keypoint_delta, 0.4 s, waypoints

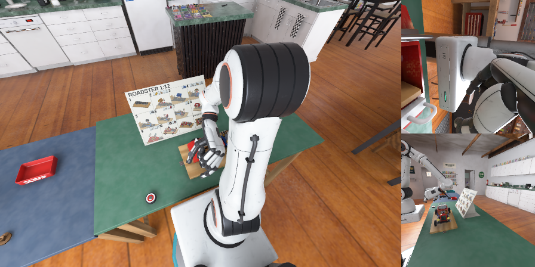R -14 578 277, -61 60 -52, 67 4 -74, 39, tips 21 25 177, 22 108 178, 9 62 106, -14 57 94, -31 55 85. Base. Camera 733, 0 79 61, 100 0 0

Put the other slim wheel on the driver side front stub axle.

R392507495548509439585510475t500499500i500501500m499500500r499500500l500500500 B500500500
